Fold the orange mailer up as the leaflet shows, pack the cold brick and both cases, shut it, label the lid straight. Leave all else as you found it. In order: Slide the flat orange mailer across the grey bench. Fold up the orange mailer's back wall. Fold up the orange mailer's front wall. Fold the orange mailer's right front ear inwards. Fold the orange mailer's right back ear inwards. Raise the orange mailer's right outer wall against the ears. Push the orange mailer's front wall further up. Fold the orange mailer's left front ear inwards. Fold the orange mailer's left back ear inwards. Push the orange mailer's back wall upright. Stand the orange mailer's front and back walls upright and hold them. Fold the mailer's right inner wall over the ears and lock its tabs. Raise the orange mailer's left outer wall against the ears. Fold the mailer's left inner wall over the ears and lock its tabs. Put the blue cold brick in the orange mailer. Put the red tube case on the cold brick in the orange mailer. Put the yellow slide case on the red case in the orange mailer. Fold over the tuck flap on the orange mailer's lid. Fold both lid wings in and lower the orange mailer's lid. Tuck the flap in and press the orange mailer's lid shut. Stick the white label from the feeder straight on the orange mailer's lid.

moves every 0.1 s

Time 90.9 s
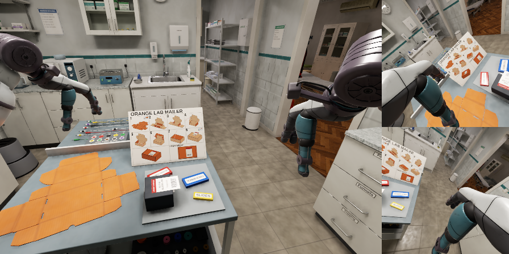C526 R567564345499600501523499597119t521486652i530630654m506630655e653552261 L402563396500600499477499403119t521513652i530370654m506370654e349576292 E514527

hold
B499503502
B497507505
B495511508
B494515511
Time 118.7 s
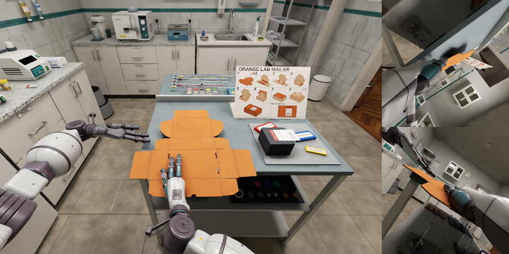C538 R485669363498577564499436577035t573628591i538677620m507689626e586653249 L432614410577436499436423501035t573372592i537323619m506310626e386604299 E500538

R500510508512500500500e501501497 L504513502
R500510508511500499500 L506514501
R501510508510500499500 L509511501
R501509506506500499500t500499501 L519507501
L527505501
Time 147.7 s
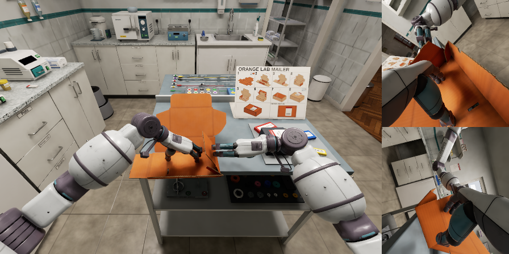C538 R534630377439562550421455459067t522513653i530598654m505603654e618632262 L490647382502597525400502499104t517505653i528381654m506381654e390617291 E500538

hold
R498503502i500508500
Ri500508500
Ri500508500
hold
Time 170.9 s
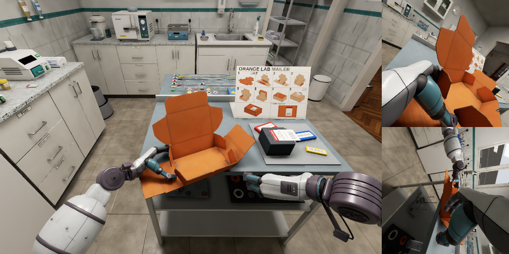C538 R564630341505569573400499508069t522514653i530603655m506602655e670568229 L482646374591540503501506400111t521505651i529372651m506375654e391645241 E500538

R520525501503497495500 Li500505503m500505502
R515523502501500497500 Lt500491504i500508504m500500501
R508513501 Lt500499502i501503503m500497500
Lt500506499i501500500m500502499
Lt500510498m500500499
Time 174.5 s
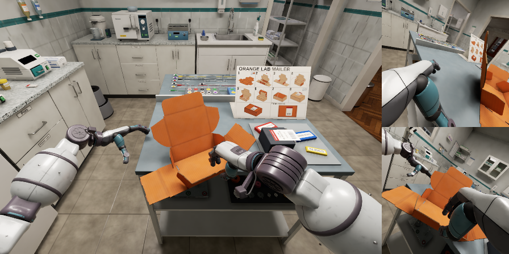C538 R526623351486596526455471584033t522531653i530585654m506585655e634622254 L441643396578559480475500403119t521544630i530340630m506339632e379624271 E500538

L500500500
hold
hold
R498513504
R495526508501500500500
R494532510
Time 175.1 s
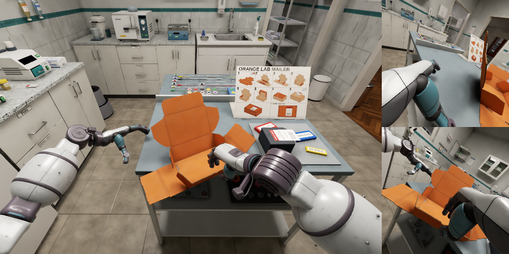C538 R525627352486596526455471584033t522531653i530585654m506585655e632625253 L441643397578559480475500403119t521544630i530340630m506339632e378624271 E500538

R495528510501501501500
R495525508501500501500
R496522507502500501500
R497518506
R497516505
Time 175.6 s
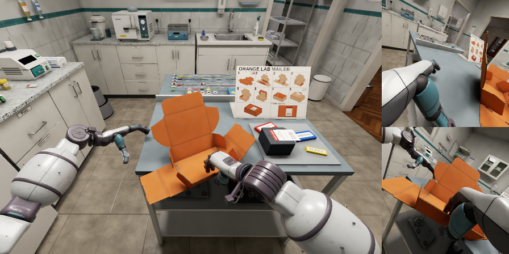C538 R523641357485595528456468584033t522531653i530585654m506585655e628630249 L441643396578559480475500403119t521544630i530340630m506339632e378624271 E500538

R498510503501500500500
hold
hold
R500499500
hold
hold
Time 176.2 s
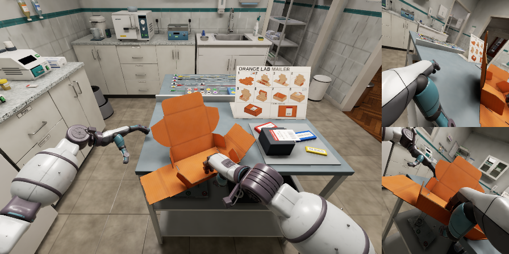C538 R522644358485595529456467584033t522531653i530585654m506585655e627631249 L441643396578559480475500403119t521544630i530340630m506339632e378624271 E500538

R500499500
hold
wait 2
Rt500503500i500497500m500496499
Rt500505500i500496500m500494499
Ri500495500
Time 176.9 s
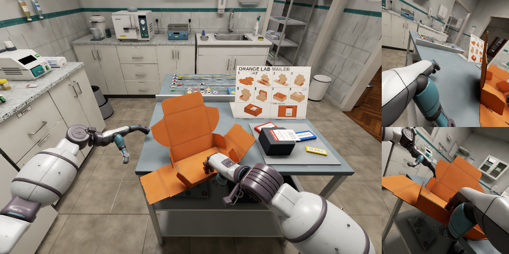C538 R522644358485595529456467584028t522534653i530582654m506582654e627631249 L441643396578559480475500403119t521544630i530340630m506339632e378624271 E500538

Rt500504500i500495500m500496500
Rt500504500i500495500m500496500
Rt500504500i500495500m500496500
Rt500504500i500495500m500496500
Rt499504500i500495500m499496500
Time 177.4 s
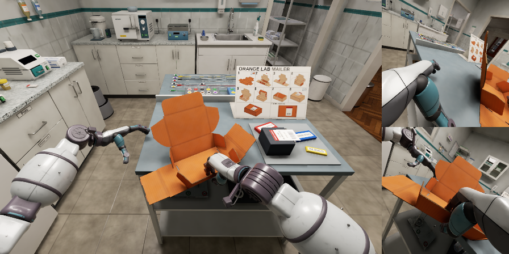C538 R522644358485595529456467584014t522540653i530575655m506575654e627631249 L441643396578559480475500403119t521544630i530340630m506339632e378624271 E500538

Rt499504500i500495500m499496500
Rt500504500i500495500m500496500
Rt500504500i500495500m500496500
Rt500504500i500495500m500495500
Rt500504500i500496500m500495500
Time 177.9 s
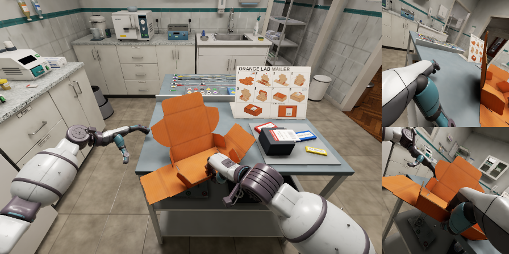C538 R522644358485595529456467584002t521546653i530568655m506568654e627631249 L441643396578559480475500403119t521544630i530340630m506339632e378624271 E500538

Rt500501499i500498499m500501500
Rt501509497i499493497m500499499
Rt502518493i499488495m501496497
Rt503523491i499485493m501493496
Rm501494497
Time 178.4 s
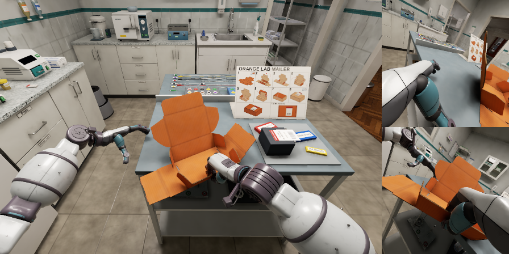C538 R522644358485595529456467584000t521548652i529566654m506567653e627631249 L441643396578559480475500403119t521544630i530340630m506339632e378624271 E500538

Ri500485494
hold
hold
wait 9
R499498500500501500500
R497497501500502500500
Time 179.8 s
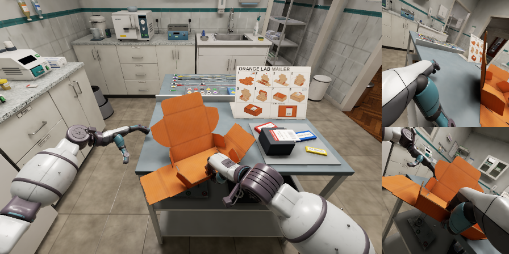C538 R522643358485594529457467584000t522548652i531566655m507567653e627631249 L441643396578559480475500403119t521544630i530340630m506339632e378624271 E500538

R491498503500504500500
R486499505500507500500
R484500506500509500500
R483500507500509499500
R483500507500509499500
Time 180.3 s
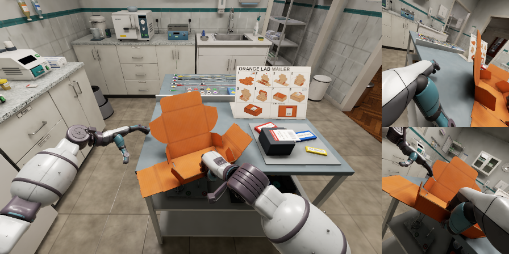C538 R517643360488594530466467588000t522548652i531565654m507567654e615639251 L441643396578559480475500403119t521544630i530340630m506339632e379624271 E500538

R483500507500509500500e469515509
R483500507500510500500e469513509
R484500508500510499500e467513509
R483500508500509499500e467512508
R483501508500509500500e467511508 L500501500
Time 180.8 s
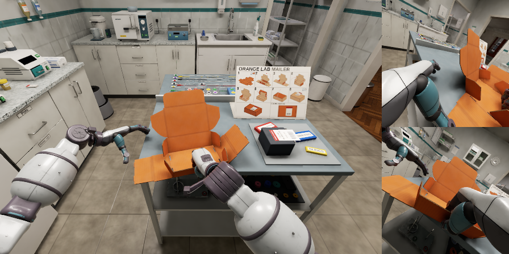C538 R507643365494595532483468593000t522548652i531565654m507567654e598646256 L441643397578559480475500403119t521544630i530340630m506339632e379624271 E500538

R483500509501509500500
R484500509500509499500
R484499509500509499500
R485500509498509500500
R488500508495507500500
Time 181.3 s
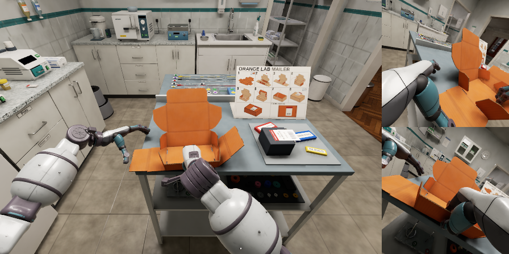C538 R499643369499595531499469595000t522548652i531565654m507567654e580650261 L441643397578559480475500403119t521544630i530340630m506339632e379624271 E500538

R492499508491504499500
R496499508486502499500e483491526
R499500507483500500500e492484534
R501500508481499500500e499480538
R501500507480499500500e502476540
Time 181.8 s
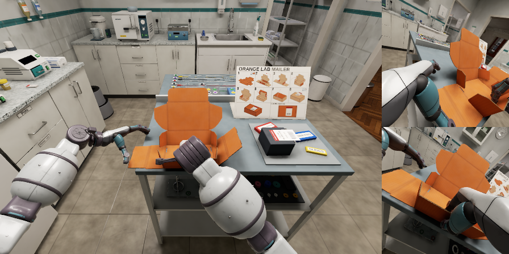C538 R497643372501600506502494600000t522548652i531565654m507567654e573645275 L441644397578559480475500403119t521544630i530340630m506339632e379624271 E500538

R501499507480499501500e502475539
R501499506481499501500e502476534
R501500504487499500500e500484521
R500499502495500500500e500493509
hold
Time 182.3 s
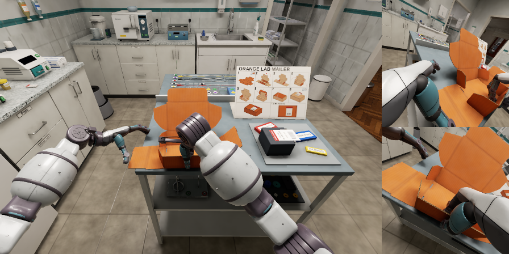C538 R497643373500598481501519598000t522548653i531565654m507567653e574635289 L441644397578559480475500403119t521544630i530340630m506339632e379624271 E500538

hold
R500499500500502500500 L507500500
R501501500500503500500 L515503500500501500500
R501502500500504500500 L519504500500502499500
R501502500500504500500 L519503500
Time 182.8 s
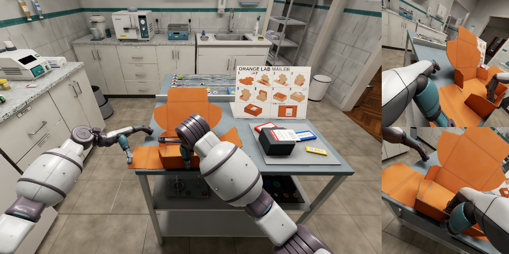C538 R497643373499598481505519598000t522548653i531565654m507567654e574636288 L446644396578558479474500404119t521544630i530340630m506339632e381625272 E500538

R500503500 L518503500500501499500
R499506500 L518504500500502500500
R500507500t504522492i498486494 L518503500500502500500
R500510500 L517504500
L510503501
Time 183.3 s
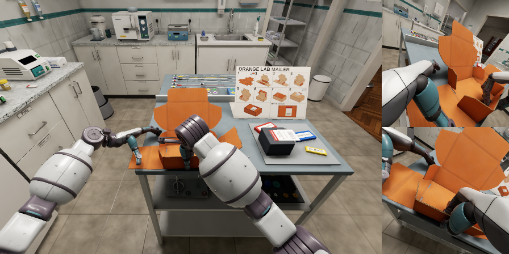C538 R497644374499598482506518598000t522547653i531564654m507567653e573636288 L455646397578558477471500404119t521544630i530340630m506339632e385627274 E500538

Rt502522492
hold
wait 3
L500499501
hold
hold
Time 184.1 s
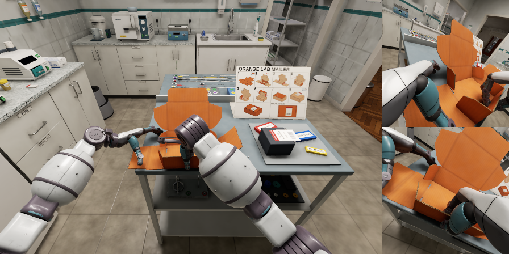C538 R497644374499598482507518598000t521547653i530564654m507567653e573636288 L457646396578558477471500404119t521544630i530340630m506339632e385627274 E500538

hold
L512500499498499499500
L524500497496498499500
L529500495496498500500
L526499495496497500500
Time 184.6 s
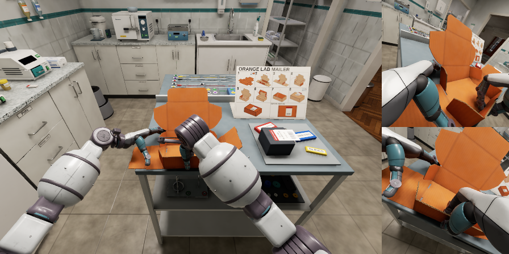C538 R497644374498598482507518598000t521547653i530564654m507567653e573636288 L466645395579556476474496404119t521544630i530340630m506339632e387629274 E500538

R500509499 L520497492495496501500
L514496489494494502500
L509493487493493502500
L509494486493493502500
L509495487493493502500i501501501e489496493
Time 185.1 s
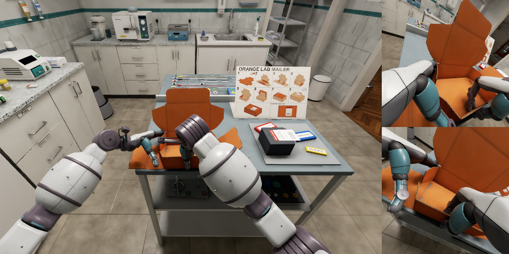C538 R497644374498598482507518598000t521547653i530564654m507566653e573636288 L473642388580556480487484402119t521544630i529339630m506339632e384629270 E500538

L509495489493493501500i501501501
L510497493495492501500
L512500497497490501500i501502502
L513501500499489500500
L514500502500488500500i501503502
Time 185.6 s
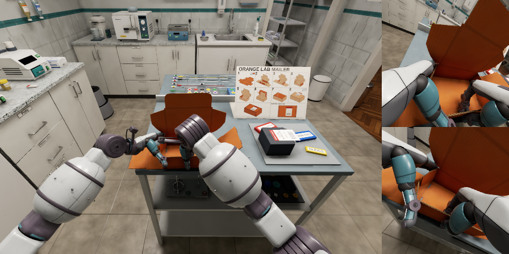C538 R497644374499598482507518598000t521547653i530564654m507566653e573636288 L478641386583556492506477403119t521545630i530339630m506339632e382630266 E500538

L514500502499488500500
L514501502499489500500
R500509499499500500500 L510501501500494500500i502503502
L506501501
Li502503503
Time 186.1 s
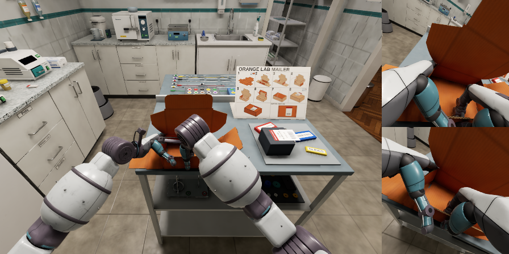C538 R497644374498598482507518598000t521547653i530564654m507566653e573636288 L482640387583555503519477405119t521545630i530340630m506339632e387635263 E500538

hold
Lt500498501i501502502m500503502
L502501502t500494505i500501501m500506506
L500501503t500492509m500509509
L499501503t500499501i501502502m500500499
L499501504t499500499i501505503m500500497
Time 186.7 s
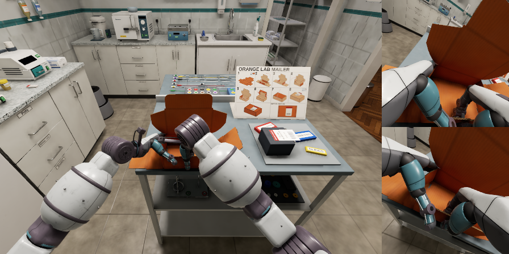C538 R497644374498598482507518598000t521547653i530563654m507566653e573636288 L481640388583555503519476405119t522540635i529340630m506343637e387635263 E500538

L498501504t499500498i501505503
L498501504t498494503i501507506m500504503
L497501504i502504505
L497501504501502501500i502503503
L498501504
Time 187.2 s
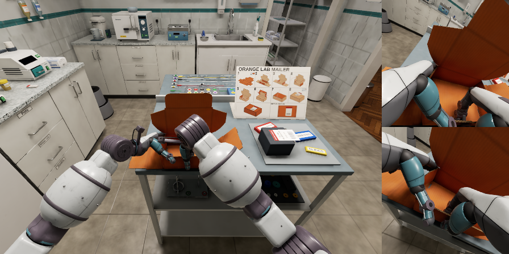C538 R497644374498598482507518598000t521547653i530564654m507566653e573636288 L480640389583555502518476405119t523541633i529345635m506346637e386634265 E500538

hold
L500502503501501500500
Lt497494504i502500500
hold
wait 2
L500502501
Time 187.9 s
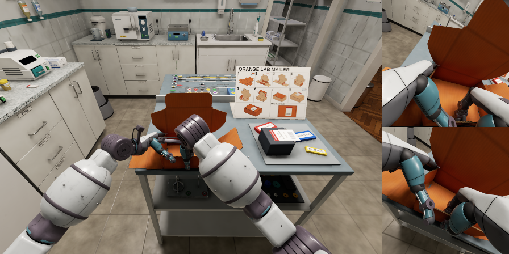C538 R497644374498598482507518598000t521547653i530564654m507566653e573636288 L480640389583555501518475405119t523540634i530345635m506347637e386634265 E500538

Lt496495502
L500503500
hold
Lt496496502m500502501
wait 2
Lt495497502
hold
L501504501
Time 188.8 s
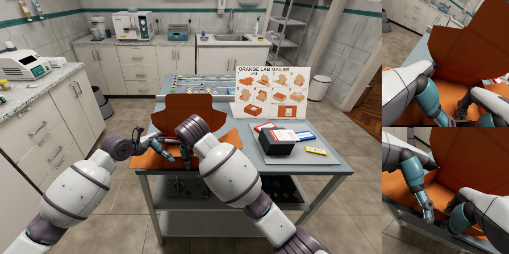C538 R497644374498598482507518598000t521547653i530564654m507566653e573636288 L480640389583556501518476405119t522539635i530345634m507346637e386634265 E500538

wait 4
L501504500
L501505498
L501505498
Lt496498501i500501501
hold
hold
R500504500t501512496i499494497m500497499 Lt497499500m499504502
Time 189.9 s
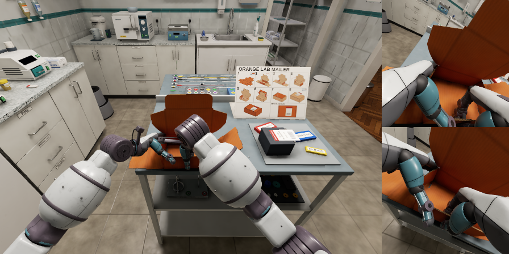C538 R497644374498598482507518598000t521547653i530564654m507566653e573636288 L480640388583556501518476404119t522538635i530344634m507345637e386634264 E500538

R500500500t500499500i500499500m500499500
R500497500i501500500m500501500
R500492500i500501500
R501481501t500500499m500501500e503490511
R502471502i500501500m500501500e512480521
